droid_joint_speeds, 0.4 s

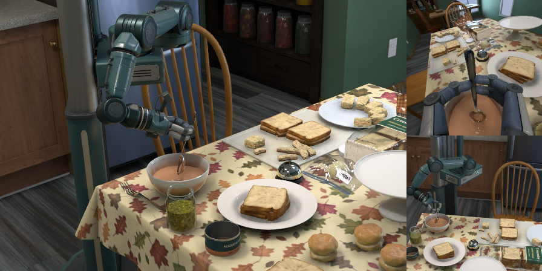R joints 22 96 76 68 44 93 -58, 207 -358 183, 90 21 -39, 19 -98 -9, 4, tips 0 -11 109, 10 7 109, -10 8 109. Torso joints 742. Camera 89 -2007 918, 8 91 -41, 99 -11 -3

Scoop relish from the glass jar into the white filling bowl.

[-0.04, -0.14, -0.40, -0.01, 0.01, 0.00, 0.41, 1.00, 0.000, 0.000, 0.000, 0.000, 0.000, 0.000, 0.000, 0.000, 0.000, 0.000]
